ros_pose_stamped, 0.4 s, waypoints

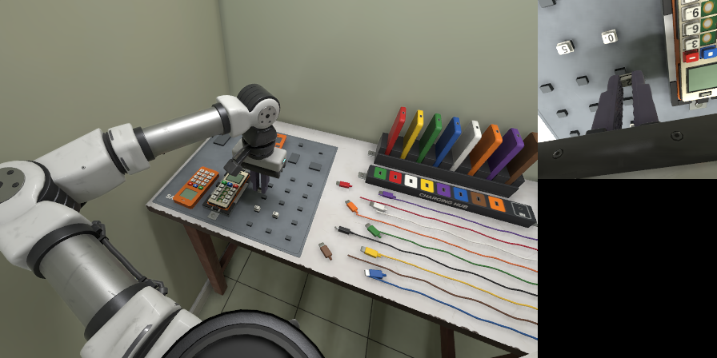R 645 -99 44, 0 1 -100, 60 80 0, 12. Base. Camera 247 -20 513, 66 -17 -74, -25 -97 0
pose: {position: {x: 0.6453, y: -0.0994, z: 0.0442}, orientation: {x: -0.315, y: -0.949, z: -0.002, w: 0.001}}
gripper: {position: 0.0115}
base: {forward: 0.0000, left: 0.0000, turn_left: 0.000}

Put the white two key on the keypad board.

pose: {position: {x: 0.6729, y: -0.0328, z: 0.0547}, orientation: {x: -0.317, y: -0.948, z: 0.002, w: -0.001}}
gripper: {position: 0.0094}
base: {forward: 0.0001, left: 0.0000, turn_left: 0.000}
